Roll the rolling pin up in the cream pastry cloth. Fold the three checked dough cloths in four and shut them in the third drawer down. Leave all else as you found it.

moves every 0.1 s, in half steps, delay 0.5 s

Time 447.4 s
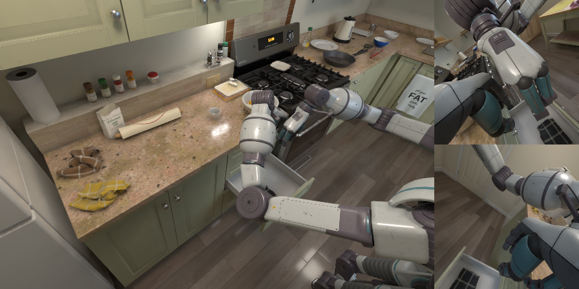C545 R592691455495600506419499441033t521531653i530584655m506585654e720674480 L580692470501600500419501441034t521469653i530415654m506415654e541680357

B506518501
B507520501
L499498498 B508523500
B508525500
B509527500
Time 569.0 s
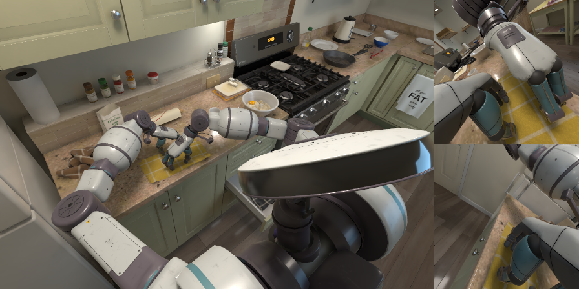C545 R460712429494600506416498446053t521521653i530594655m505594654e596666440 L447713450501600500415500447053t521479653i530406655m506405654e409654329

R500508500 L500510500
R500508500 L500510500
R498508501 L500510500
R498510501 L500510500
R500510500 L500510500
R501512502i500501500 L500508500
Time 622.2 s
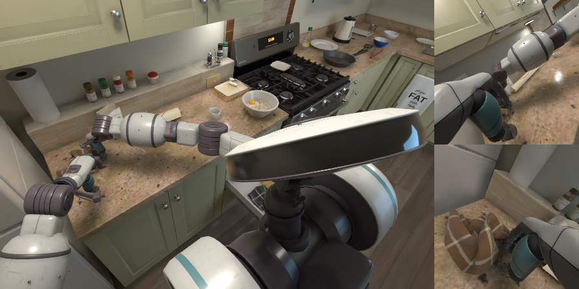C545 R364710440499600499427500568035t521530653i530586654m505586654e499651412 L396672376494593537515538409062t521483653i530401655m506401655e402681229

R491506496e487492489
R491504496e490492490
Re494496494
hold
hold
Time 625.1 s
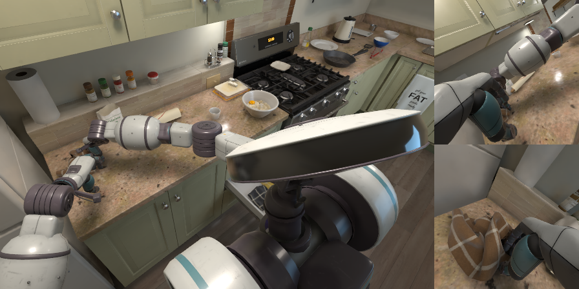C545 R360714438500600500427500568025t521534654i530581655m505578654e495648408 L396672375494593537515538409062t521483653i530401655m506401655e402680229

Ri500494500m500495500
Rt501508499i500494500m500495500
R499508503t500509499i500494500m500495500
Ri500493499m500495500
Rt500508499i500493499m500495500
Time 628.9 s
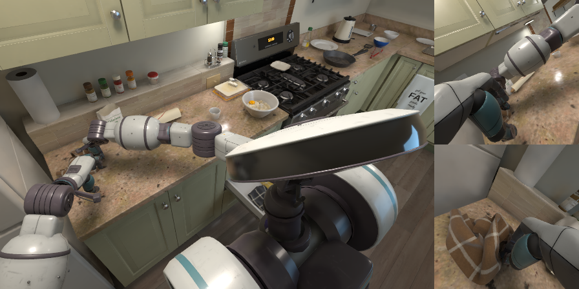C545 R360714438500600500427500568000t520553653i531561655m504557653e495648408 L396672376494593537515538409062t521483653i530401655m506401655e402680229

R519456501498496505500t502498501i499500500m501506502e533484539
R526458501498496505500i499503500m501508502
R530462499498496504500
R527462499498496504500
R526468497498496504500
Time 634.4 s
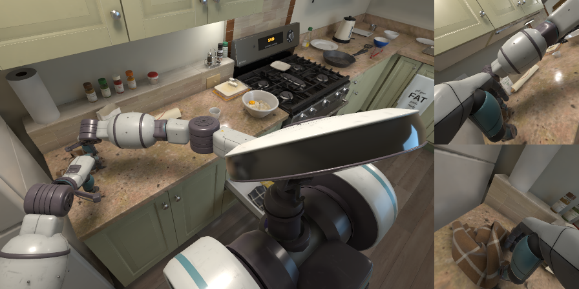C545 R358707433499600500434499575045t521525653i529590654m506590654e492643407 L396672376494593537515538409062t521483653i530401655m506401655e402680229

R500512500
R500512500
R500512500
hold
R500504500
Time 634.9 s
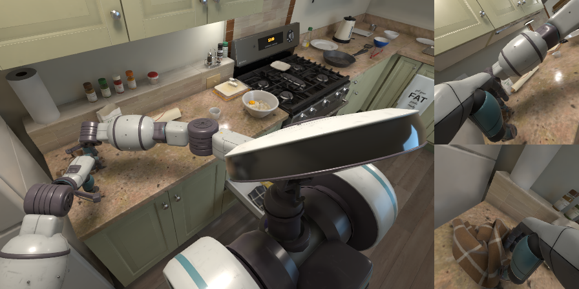C545 R358710433500600500434500575045t521525653i529590654m506590654e492645406 L396672376494593537515538409062t521483653i530401655m506401655e402680229

hold
hold
hold
hold
R501504502
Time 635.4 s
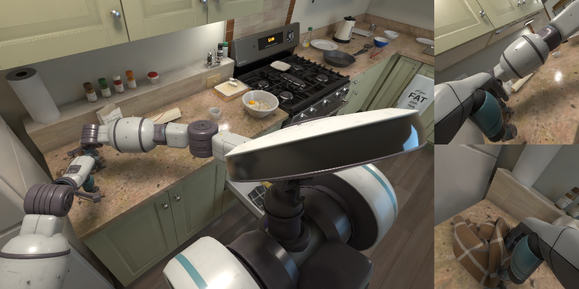C545 R358712433500600500434500575045t521525653i529590654m506590654e491646405 L396672376494593537515538409062t521483653i530401655m506401655e402680229

R501506502
R500508500
R499508498
R500508500
R500508500t501501500
R500510500
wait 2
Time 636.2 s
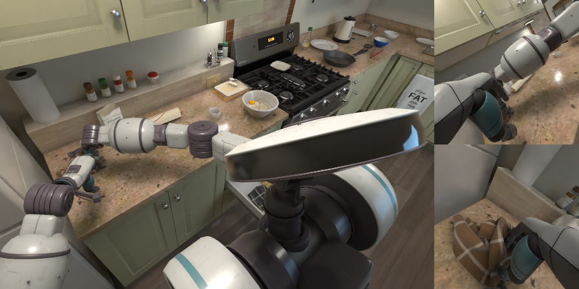C545 R358714433500600500434500575045t521525653i529590654m506590654e491646405 L396672376494593537515538409062t521483653i530401655m506401655e402680229

Rt501501500i500499500m500498500
R498508501t501504500i500496500m500495500
hold
Ri500496500m500495500
R500506500t500504500i500496500m500495500
Ri500496500
Rt500504500i500496500m499495500
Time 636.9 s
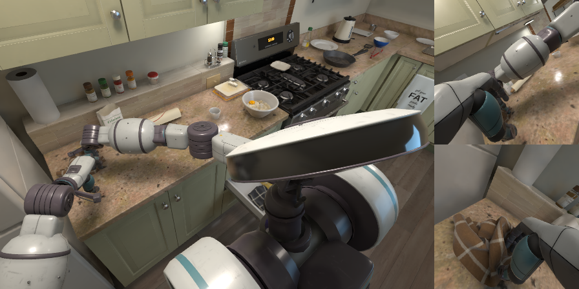C545 R358714433500600500434500575044t521525653i529590654m506589654e491647404 L396672375494593537515538409062t521483653i530401655m506401655e402680229

R498508501t500504500i500496500m499495500
Ri500496500
Rt501504500i500496500m500495500
Rt501505500i500496500m500495500
Ri500496500m500495500
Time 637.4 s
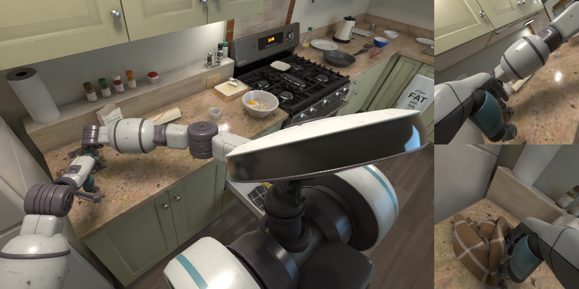C545 R358714433500600500434500575034t521528653i529585654m506582654e491647405 L396672375494593537515538409062t521483653i530401655m506401655e402680229

Rt501505500i500496500m500495500
Rt500505500i500496500m500495500
Rt500505500i500496500m500495500
Rt500505500i500496500m500495500
Rt500506500i500495500m500495500
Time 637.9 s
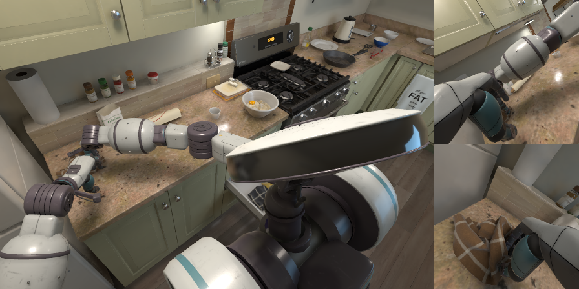C545 R358714433500600500434500575023t521532653i529578654m505574654e491647404 L396672375494593537515538409062t521483653i530401655m506401655e402680229

R499508503t501506500i500495500m500494500
Rt501507500i500495500m500494500
Rt500507500i500495500
R500508500t500507500i500495500
Rt500505499i501494499
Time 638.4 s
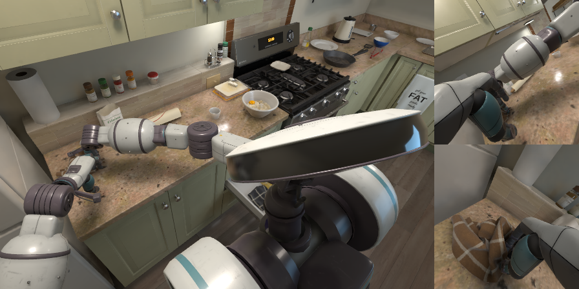C545 R358714433500600500434500575012t521537653i529572655m505567655e491647404 L396672375494593537515538409062t521483653i530401655m506401655e402680229

Ri500496499
Rt502518495i500490496m501494497
Rt503530489i499483492m501490494
Rt505538484i499477489m502487493
hold
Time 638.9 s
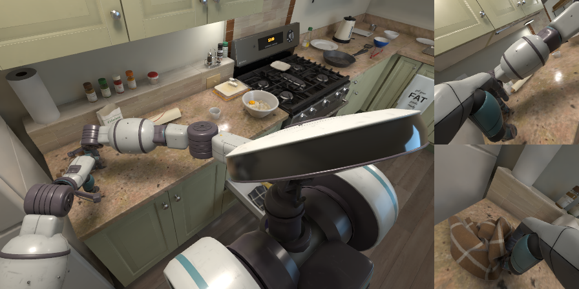C545 R358713433500600500434500575000t521543654i529566655m505562655e491647405 L396672375494593537515538409062t521483653i530401655m506401655e402680229

hold
hold
hold
hold
hold
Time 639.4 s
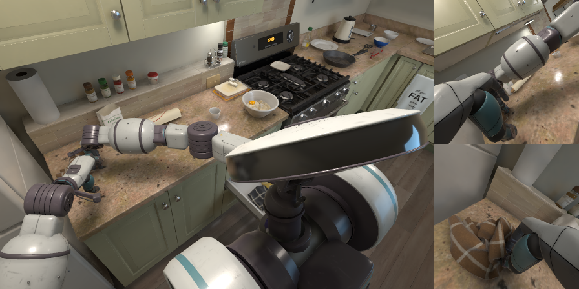C545 R358714433500600500434500575000t522545654i529563654m509562655e491647405 L396672376494593537515538409062t521483653i530401655m506401655e402680229

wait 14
R500498500
R501492502
R504478502
R505466502500498500500
R510458501498496501500
R513458499498496501500
R517458502499494503500
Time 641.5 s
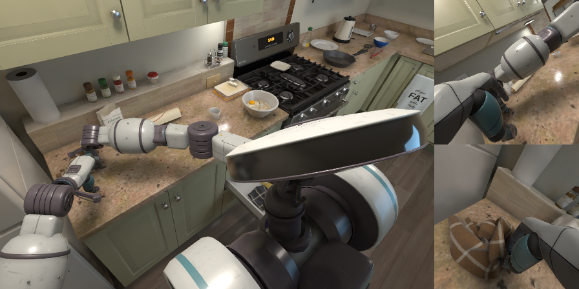C545 R358713433500600500434500575000t522545654i529563654m511562656e491647405 L396672376494593537515538409062t521483653i530401655m506401655e402680229

R519458501500494504500
R527460503498494505500e539484545
R530460499498494505500
R531464501498494504500
R530472499498494504500
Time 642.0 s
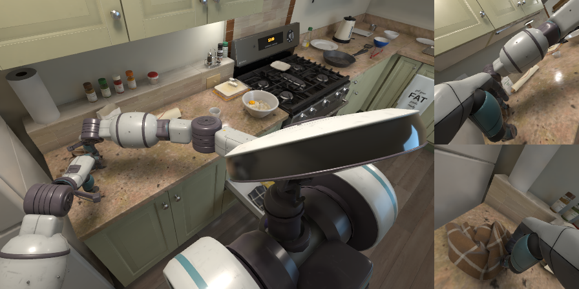C545 R360704433499600500432499574000t523545654i529563654m511562656e497643412 L396672376494593537515538409062t521483653i530401655m506401655e402680229

R525478500499494503500
R518484499
R509494500
R503498501
hold
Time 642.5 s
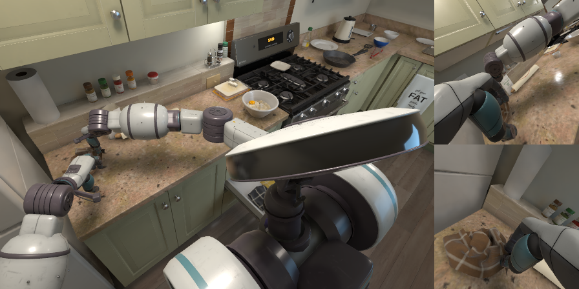C545 R367693434494600500429496570000t523545654i529563654m511562656e507640422 L396672376494593537515538409062t521483653i530401655m506401655e403680229

hold
hold
hold
hold
R503490498499498503500
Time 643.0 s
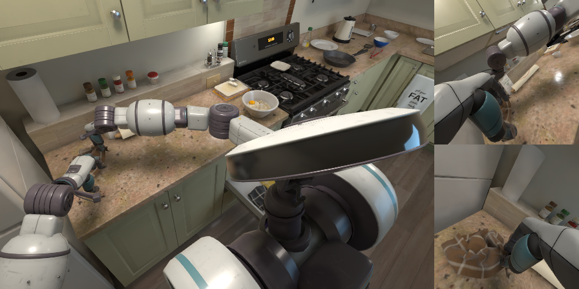C545 R370691434493600500427495568000t523545654i529563654m511562656e510640425 L396672376494593537515538409062t521483653i530401655m506401655e402680229

R509476495 L499500498504500500500
R517460493499496503500 L502498499507498501500
R520450491500494504500e524478523 L503498498508498502500
R526440492500494504500e532472528 L505500497511498503500
R527434491500492504500 L503500498513498502500
R530434492500492504500 L503500498513498502500
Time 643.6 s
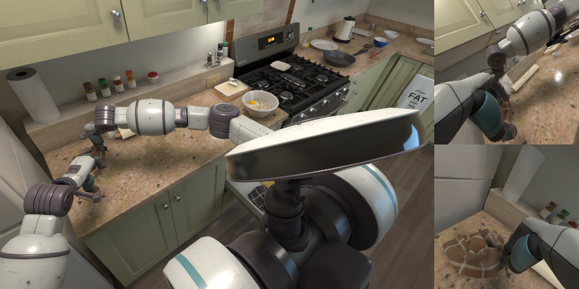C545 R371688433492600499427494568000t523545654i529563654m511562656e511639426 L395672376494592538515539409062t521483653i530401655m506401655e403680228

R530434492500492504500 L504496500513498502500
R532436496500494504500 L507498501511498503500
R532438496500492504500e536474523 L507498501511498503500
R533436497500492504500e535470521 L506496499513498502500
R533436497500494504500e534472520 L506498499514498501500
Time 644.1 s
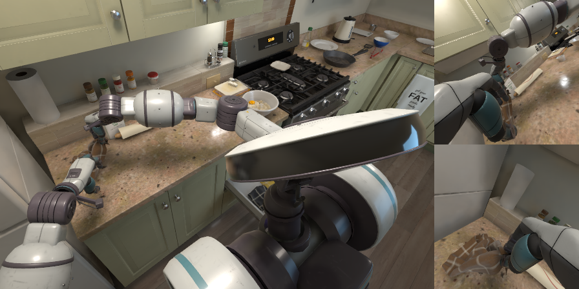C545 R376675431488599500423491564000t523545654i529563654m511562656e518635431 L396671376492588546515547413062t521483653i530401655m506401655e406683225

R535438496498494504500e533476518 L509496500518498504500
R537438500499494503500 L512498500522496506500
R539438503499496503500 L515498503522496506500
R541440504499496503500 L519498505522496506500
R542440506499496503500 L522496506525496507500
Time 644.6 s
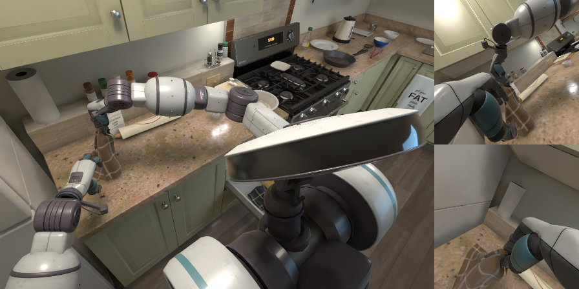C545 R385656430483598500420486558000t523545654i529563654m511562656e529627438 L398670376489582557516558420062t521483653i530401655m506401655e413690222

R545438507501496502500e538470515 L523496508525496507500
R546440508499496503500e541470516 L526498509525496507500
R546440508499496503500 L527496510525496507500
R547446510499496503500 L530496513524496505500
R547442510501496502500 L531494515524496505500
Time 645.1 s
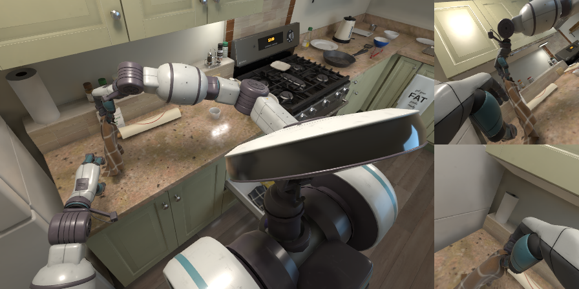C545 R396640430479598499418483555000t523545654i529563654m511562656e538622443 L402668377483568571515573433062t521483653i530401655m506401655e425703221

R548442512499496503500 L531496515524496505500
R546444513499496503500 L532496516525496507500
R545444511499496503500e542476509 L532494516525496507500
R545446511501496502500 L532494516525496507500
R544448512501496502500 L532496516525498507500
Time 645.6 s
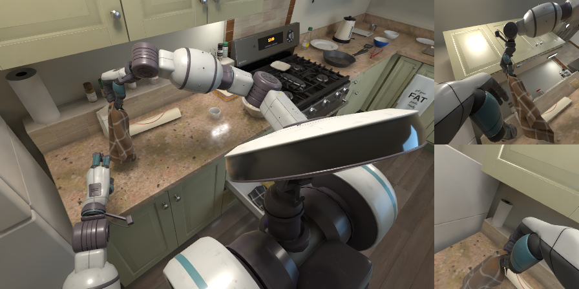C545 R406626432477597499417481552000t523545654i529563654m511562656e547617446 L408666380478552582513585449062t521483653i530401655m506401655e439715225

R542450513 L531498519523498508500
R540450514498498501500 L531496519525496507500
R540448514 L532494521526496509500
R540452514500500500500 L535494521527496510500
R540450514501500502500e531474501 L535492521527496512500
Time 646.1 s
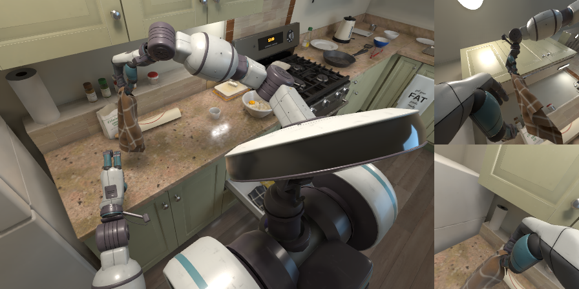C545 R420611436474597499416478549000t523545654i529563654m511562656e560611449 L417663385472530591508596472062t521483653i530401655m506401655e460729233

R538452511 L536494523527496510500
R539452512 L535492526527496510500
R540454514 L536492528527496510500
R538452515 L539492528527496510500
R538454515501500502500 L542492529527496510500
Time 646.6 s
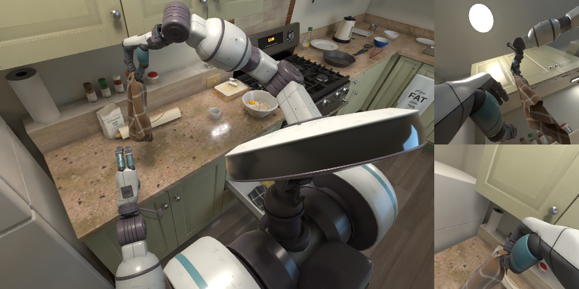C545 R430598439473596498416477549000t523545654i529563654m511562656e568606450 L426661390468505594501600494062t521483653i530401655m506401655e473735242

R538456515 L542492529527496510500
R538456515 L543492531527496510500
R538456515 L544490533527498510500
R538458518e526478497 L543488535527496510500
R537460516 L543490535527496510500
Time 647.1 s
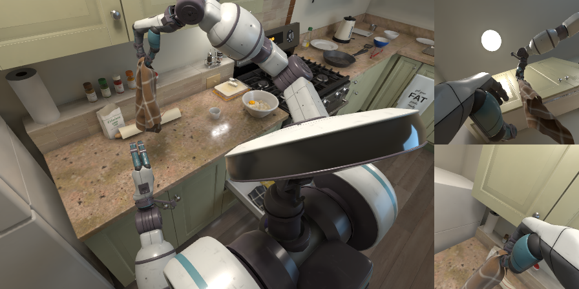C545 R440585443472596499416476548000t523545654i529563654m511562656e574601450 L435657397464480591491598518062t521483653i530401655m506401655e482738253

R534460515501500502500 L543490535524498510500e490498556
R531466515 L538490531521498509500e473494545
R523474512 L527492524516498507500e470494536
R513482507 L521494516512498505500e478494526
R506492503 L511498507
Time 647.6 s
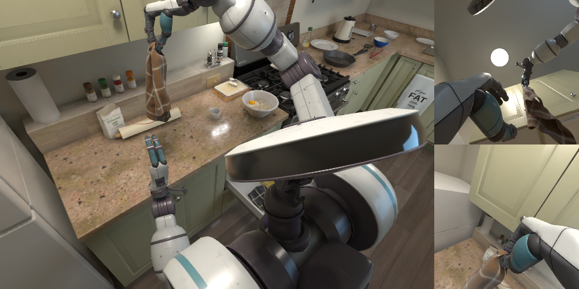C545 R450574447472596499416476548000t523545654i529563654m511562656e581597449 L447654405464455582481589541062t521483653i530401655m506401655e487739269

L504496502
L500500500
hold
hold
hold
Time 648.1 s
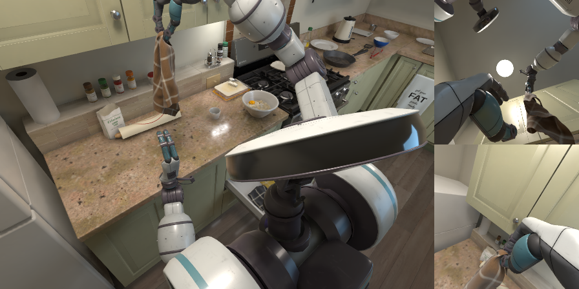C545 R456568449471596499416475548000t523545654i529563654m511562656e584595449 L454651410465443574476582552062t521483653i530401655m506401655e482738278

hold
hold
hold
hold
hold
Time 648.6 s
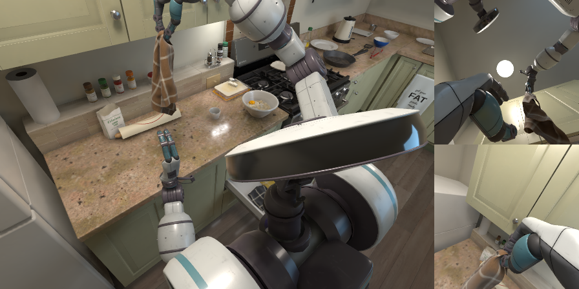C545 R456568449471596499416475548000t523545654i529563654m511562656e584595449 L454651410465443574476582552062t521483653i530401655m506401655e482738278

hold
hold
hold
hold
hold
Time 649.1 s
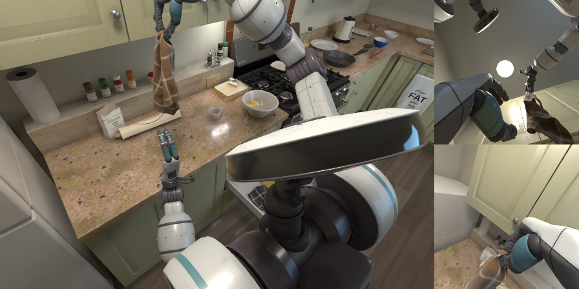C545 R456568449471596499416475548000t523545654i529563654m511562656e584595449 L454651410465443574476582552062t521483653i530401655m506401655e482738278

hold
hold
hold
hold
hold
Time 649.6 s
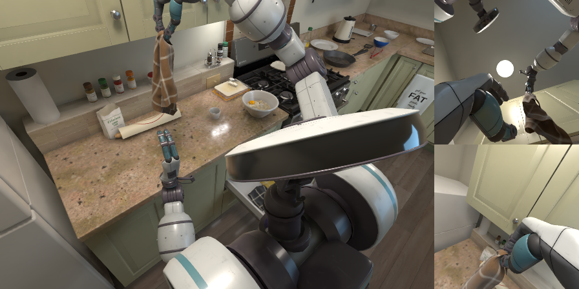C545 R456568449471596499416475548000t523545654i529563654m511562656e584595449 L454651410465443574476582552062t521483653i530401655m506401655e482738278

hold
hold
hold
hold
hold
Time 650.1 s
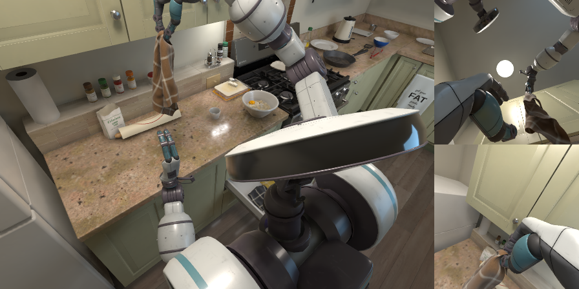C545 R456568449471596499416475548000t523545654i529563654m511562656e584595449 L454651410465443574476582552062t521483653i530401655m506401655e482738278

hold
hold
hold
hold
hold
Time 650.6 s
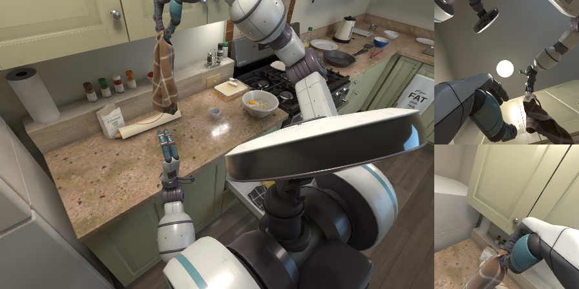C545 R456568449471596499416475548000t523545654i529563654m511562656e584595449 L454651410465443574476582552062t521483653i530401655m506401655e482738278

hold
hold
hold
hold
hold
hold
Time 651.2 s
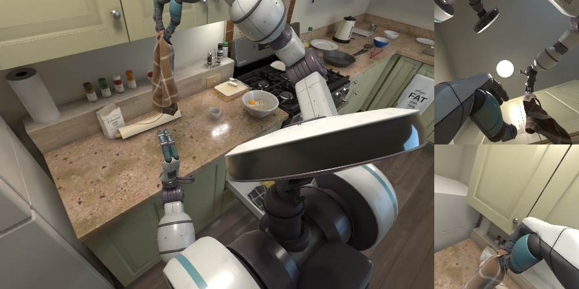C545 R456568449471596499416475548000t523545654i529563654m511562656e584595449 L454651410465443574476582552062t521483653i530401655m506401655e482738278

R500500500500504500500 L501500502e491500500
R500502500500508500500 L502500503500498500500e484498500
R499504498500512500500 L502498503e485498502
R499502498501516502500 L502496503500496500500e488496502
R500504500503520501500 L506498506500496500500e489498504
R502502499502522499500 L506498506500496500500e487498505
R501506497499522498500 L506500506500496500500e489498504
R498504497500522500500 L504498507500494500500e489496504
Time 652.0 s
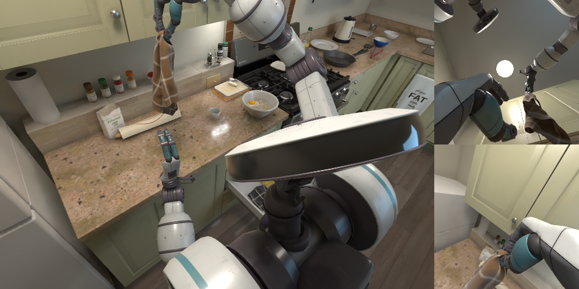C545 R456568450471596500418475552000t523545654i529563654m511562656e584594448 L454651410465443574476582552062t521483653i530401655m506401655e479738278

R499506498500524500500 L504498507500494500500e490496506
R499506498500524500500 L506500506e490498506
R500504500502522499500 L504498507500496500500e490498506
R499502498502522499500 L505498509500496500500e490496506
R499504498500524500500 L507498508500496500500e498498508
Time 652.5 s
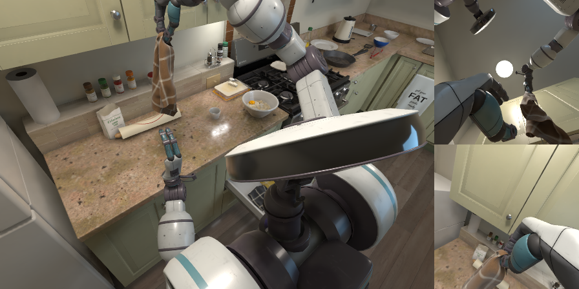C545 R456569449472596506429475566000t523545654i529563654m511562656e583591448 L455651412462443573474582551062t521483653i530401655m506401655e477737279

R499506498500524500500 L506500506500496500500
R499506498502522499500 L506498506500494500500
R499504498502522499500 L504496507500494500500
R499506498499522498500 L506498506500496500500
R500504500499524498500 L506498506500496500500
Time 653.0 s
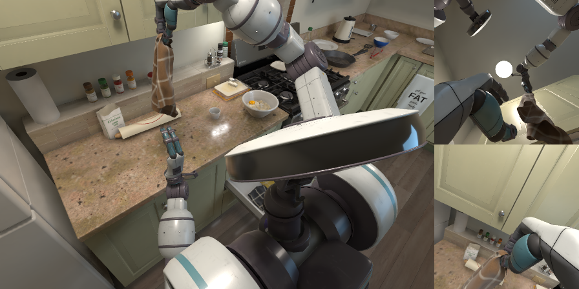C545 R456571449473596512444475579000t522545654i529563654m511562656e580587447 L456650414459443571472582550062t521483653i530401655m506401655e474736281

R499504498500524500500 L506498506500496500500
R499504498502522499500e484480493 L504500507500496500500
R499506498502522499500e487468489 L504500507498496501500
R499504498502524499500e493456483 L506498506498494501500e503498501
R499502498500522500500e496448481 L506496506500494500500e510500510
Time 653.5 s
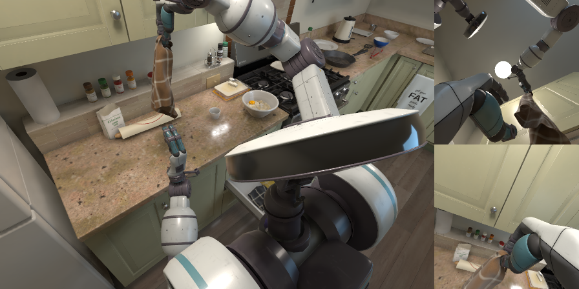C545 R456572449476596517461475589000t522545654i529563654m511562656e575584446 L458650415456442569469582549062t521483653i530401655m506401655e478737283

R499506498499522498500e495450480 L506500506e516502512
R500506500500522500500e493450479 L505498509500496500500e515502510
R499502498500524500500e492450477 L505498509500496500500e510500510
R499506498500524500500e489452476 L504500507500494500500e509500508
R497504499500522500500e488454475 L505498504
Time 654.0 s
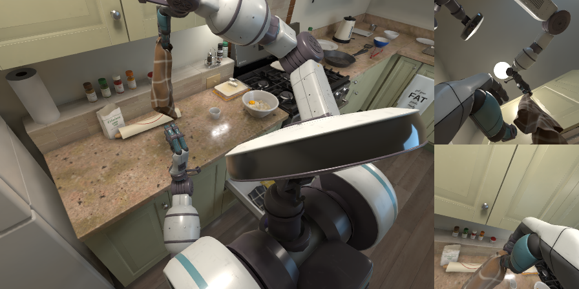C545 R456573449480595522481474595000t522545654i529563654m511562656e573576442 L459649417453443567467582547062t521483653i530401655m506401655e480737285

R499502498500520500500m496487492e484460477 L505496504500496500500
R499504498499518498500e485470481 L506498506500496500500
R500502500500514500500e488474484 L503498505
R498502501500510500500e491476484 L502500503500498500500
R500502500500506500500 L501500502
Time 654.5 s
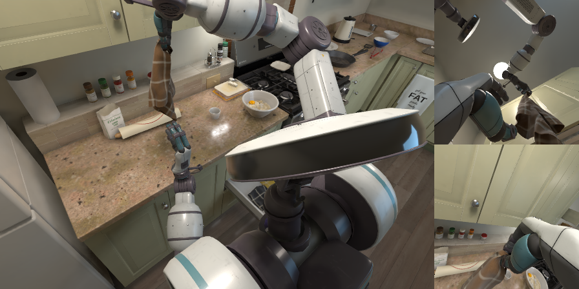C545 R456575449485596525498475597000t522545654i529563654m511562656e571566438 L460649418451443565465582546062t521483653i530401655m506401655e482737287

hold
hold
hold
hold
hold
